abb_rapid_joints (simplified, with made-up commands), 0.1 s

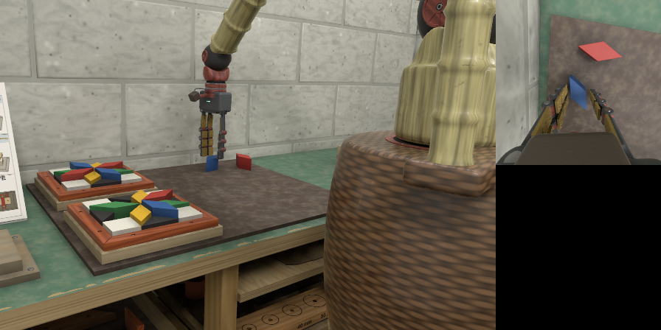R joints 15 49 22 58 1 49 74, 773 -188 926, 0 1 -100, -100 -1 0, 47. Torso joints 343. Base. Camera -138 673 1186, 65 -73 -23, -74 -67 5
MoveAbsJ [14.9,49.1,22.4,58.1,1.2,49.3,73.8], v10, fine, tool0;
g_MoveTo 47.0;
Set_torso [343.2];
Set_base [0.0,0.0,0.0];

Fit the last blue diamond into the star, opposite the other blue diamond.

MoveAbsJ [14.9,49.4,22.7,58.0,1.3,48.7,73.8], v40, fine, tool0;
Set_base [0.1,0.1,0.0];
